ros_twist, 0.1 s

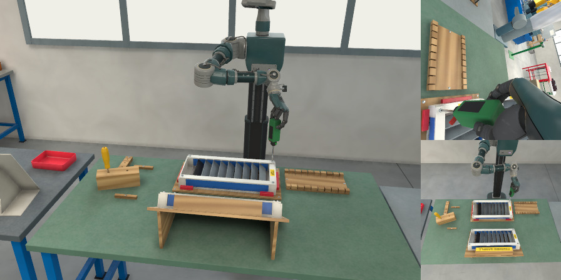R 450 80 261, 25 -30 -92, 69 72 -5, 35, tips 25 23 124, 23 74 126, 6 72 125, -10 42 56, -21 38 54. Base. Camera 2033 -21 926, -89 -11 -43, -13 99 0

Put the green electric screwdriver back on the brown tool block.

twist: {linear: {x: -0.002, y: 0.008, z: 0.003}, angular: {x: 0.05, y: 0.01, z: 0.16}}
gripper: {position: 0.020}
thumb: {thumb_x: -0.020, thumb_y: -0.005, thumb_z: -0.001}
index: {index_x: 0.000, index_y: 0.000, index_z: 0.000}
middle: {middle_x: 0.000, middle_y: 0.000, middle_z: 0.000}
ring: {ring_x: 0.000, ring_y: 0.000, ring_z: 0.000}
little: {little_x: 0.000, little_y: 0.000, little_z: 0.000}
cmd_vel: {linear: {x: 0.000, y: 0.000}, angular: {z: 0.00}}
